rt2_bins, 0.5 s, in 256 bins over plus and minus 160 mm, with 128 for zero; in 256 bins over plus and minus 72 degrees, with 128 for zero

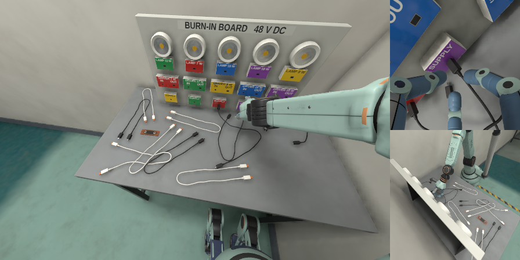R 538 64 891, 73 -4 -69, -68 -20 -70, 26, tips 0 -21 146, 19 11 146, -19 11 146. Base. Head 10 54. Camera 74 223 1323, 58 10 -80, 17 -99 0

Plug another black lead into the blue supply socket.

0 113 128 143 127 134 128 208 128 128 128 128 128 128 128 128 128 128 128 128 128 128
